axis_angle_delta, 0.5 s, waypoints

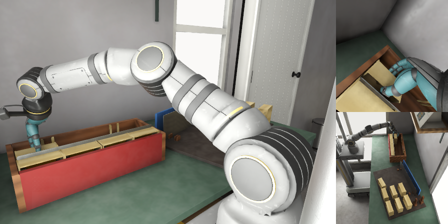R 626 222 125, -13 1 -99, 99 -2 -13, 42, tips 13 12 105, 20 66 105, 5 67 106. Base. Camera -68 305 428, 73 -61 -30, -63 -77 2

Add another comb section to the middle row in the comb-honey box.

position: 0.1 0.0 1.6; rotation: 0.15 0.99 -0.01 1.6; gripper: 4.4; thumb: 0.0 -0.1 0.0; index: 0.0 0.0 0.0; middle: 0.0 0.1 0.0
base: 0.0 0.0 0.0
